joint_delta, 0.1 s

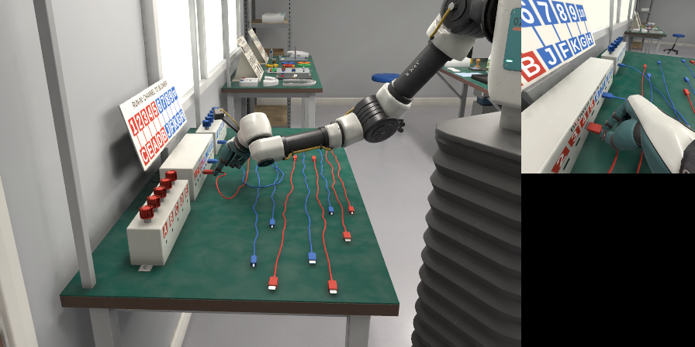R joints 11 35 69 -15 -71 132, 432 -644 45, 49 -28 -83, -50 -87 0, 0, tips 15 41 125, 17 52 126, 6 44 69, -10 41 61, -21 40 55. Torso joints 387. Base. Camera 878 552 507, -41 -84 -35, -90 44 -1

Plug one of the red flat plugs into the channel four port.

R509498491497502496500t500507498i501493498m500500499r500501498l500501498 B500500500
